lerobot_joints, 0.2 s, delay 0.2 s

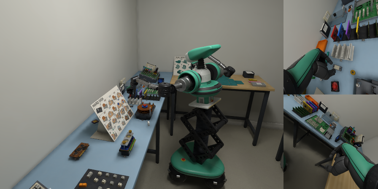R joints 127 113 -87 125 108 -85 -14, 334 -398 227, 0 0 -100, 87 50 0, 15, tips 15 26 124, 16 68 125, 6 44 75, -10 40 66, -21 39 60. L joints 60 93 -50 101 100 -56 -12, 488 448 116, -1 0 -100, -95 32 1, 8, tips 15 -31 124, 15 -64 126, 7 -43 74, -10 -40 66, -21 -39 59. Torso joints 233. Base. Camera -698 1517 762, 66 -66 -37, -71 -70 -2
{"right_j1.pos": 127.2, "right_j2.pos": 112.9, "right_j3.pos": -87.0, "right_j4.pos": 124.6, "right_j5.pos": 108.1, "right_j6.pos": -85.3, "right_j7.pos": -13.8, "right_grip.pos": 15, "right_thumb_x.pos": 15.1, "right_thumb_y.pos": 26.2, "right_thumb_z.pos": 124.0, "right_index_x.pos": 15.5, "right_index_y.pos": 67.7, "right_index_z.pos": 125.4, "right_middle_x.pos": 6.5, "right_middle_y.pos": 43.7, "right_middle_z.pos": 74.6, "right_ring_x.pos": -9.7, "right_ring_y.pos": 40.1, "right_ring_z.pos": 65.9, "right_little_x.pos": -21.1, "right_little_y.pos": 38.9, "right_little_z.pos": 59.7, "left_j1.pos": 60.1, "left_j2.pos": 93.0, "left_j3.pos": -50.0, "left_j4.pos": 100.6, "left_j5.pos": 99.8, "left_j6.pos": -56.2, "left_j7.pos": -12.2, "left_grip.pos": 8, "left_thumb_x.pos": 14.8, "left_thumb_y.pos": -30.5, "left_thumb_z.pos": 124.3, "left_index_x.pos": 15.0, "left_index_y.pos": -63.8, "left_index_z.pos": 126.0, "left_middle_x.pos": 6.5, "left_middle_y.pos": -43.3, "left_middle_z.pos": 74.3, "left_ring_x.pos": -9.6, "left_ring_y.pos": -40.1, "left_ring_z.pos": 65.9, "left_little_x.pos": -21.2, "left_little_y.pos": -38.5, "left_little_z.pos": 59.3, "t1.pos": 232.8, "forward.pos": 0.0, "left.pos": 0.0, "turn_left.pos": 0.0}

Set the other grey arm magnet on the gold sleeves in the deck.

{"right_j1.pos": 127.2, "right_j2.pos": 112.9, "right_j3.pos": -87.0, "right_j4.pos": 124.6, "right_j5.pos": 108.1, "right_j6.pos": -85.3, "right_j7.pos": -13.9, "right_grip.pos": 15, "right_thumb_x.pos": 15.2, "right_thumb_y.pos": 26.0, "right_thumb_z.pos": 124.0, "right_index_x.pos": 15.4, "right_index_y.pos": 67.5, "right_index_z.pos": 125.3, "right_middle_x.pos": 6.5, "right_middle_y.pos": 43.5, "right_middle_z.pos": 74.4, "right_ring_x.pos": -9.7, "right_ring_y.pos": 40.1, "right_ring_z.pos": 65.9, "right_little_x.pos": -20.7, "right_little_y.pos": 38.7, "right_little_z.pos": 59.8, "left_j1.pos": 56.1, "left_j2.pos": 86.3, "left_j3.pos": -51.2, "left_j4.pos": 104.3, "left_j5.pos": 63.4, "left_j6.pos": -58.5, "left_j7.pos": 41.5, "left_grip.pos": 8, "left_thumb_x.pos": 14.8, "left_thumb_y.pos": -30.6, "left_thumb_z.pos": 124.3, "left_index_x.pos": 14.9, "left_index_y.pos": -63.7, "left_index_z.pos": 125.9, "left_middle_x.pos": 6.5, "left_middle_y.pos": -43.4, "left_middle_z.pos": 74.4, "left_ring_x.pos": -9.7, "left_ring_y.pos": -40.0, "left_ring_z.pos": 65.4, "left_little_x.pos": -20.9, "left_little_y.pos": -38.5, "left_little_z.pos": 59.4, "t1.pos": 232.8, "forward.pos": 0.0, "left.pos": -0.1, "turn_left.pos": 0.0}
